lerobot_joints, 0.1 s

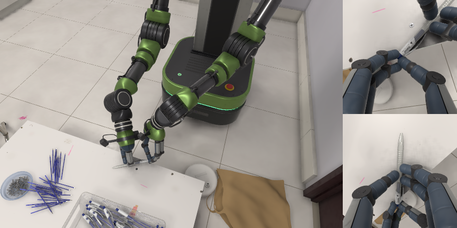R joints 1 23 65 43 -46 117, 713 -159 291, 27 10 -96, -72 -64 -27, 0, tips 0 -9 146, 12 8 146, -12 7 147. L joints -28 29 55 26 -58 75, 665 -90 278, 55 6 -84, -32 -91 -27, 0, tips 0 5 145, 12 -9 147, -12 -3 144. Torso joints 130. Camera 1013 84 1054, -59 -17 -79, -32 95 3
{"right_j1.pos": 0.6, "right_j2.pos": 22.6, "right_j3.pos": 64.7, "right_j4.pos": 43.4, "right_j5.pos": -46.0, "right_j6.pos": 117.3, "right_grip.pos": 0, "right_thumb_x.pos": 0.0, "right_thumb_y.pos": -9.2, "right_thumb_z.pos": 145.8, "right_index_x.pos": 11.5, "right_index_y.pos": 8.1, "right_index_z.pos": 146.3, "right_middle_x.pos": -11.5, "right_middle_y.pos": 6.7, "right_middle_z.pos": 146.6, "left_j1.pos": -28.2, "left_j2.pos": 28.8, "left_j3.pos": 54.8, "left_j4.pos": 26.2, "left_j5.pos": -57.7, "left_j6.pos": 75.4, "left_grip.pos": 0, "left_thumb_x.pos": 0.0, "left_thumb_y.pos": 5.1, "left_thumb_z.pos": 144.7, "left_index_x.pos": 11.5, "left_index_y.pos": -9.4, "left_index_z.pos": 146.5, "left_middle_x.pos": -11.5, "left_middle_y.pos": -2.7, "left_middle_z.pos": 144.4, "t1.pos": 129.7}

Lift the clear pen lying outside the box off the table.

{"right_j1.pos": 0.6, "right_j2.pos": 22.7, "right_j3.pos": 64.5, "right_j4.pos": 43.5, "right_j5.pos": -46.0, "right_j6.pos": 117.1, "right_grip.pos": 3, "right_thumb_x.pos": 0.0, "right_thumb_y.pos": -12.2, "right_thumb_z.pos": 145.8, "right_index_x.pos": 11.5, "right_index_y.pos": 11.1, "right_index_z.pos": 146.3, "right_middle_x.pos": -11.5, "right_middle_y.pos": 9.7, "right_middle_z.pos": 146.6, "left_j1.pos": -28.2, "left_j2.pos": 28.8, "left_j3.pos": 54.8, "left_j4.pos": 26.2, "left_j5.pos": -57.7, "left_j6.pos": 75.4, "left_grip.pos": 0, "left_thumb_x.pos": 0.0, "left_thumb_y.pos": -6.8, "left_thumb_z.pos": 139.0, "left_index_x.pos": 11.5, "left_index_y.pos": 3.7, "left_index_z.pos": 141.4, "left_middle_x.pos": -11.5, "left_middle_y.pos": 1.7, "left_middle_z.pos": 142.5, "t1.pos": 129.6}
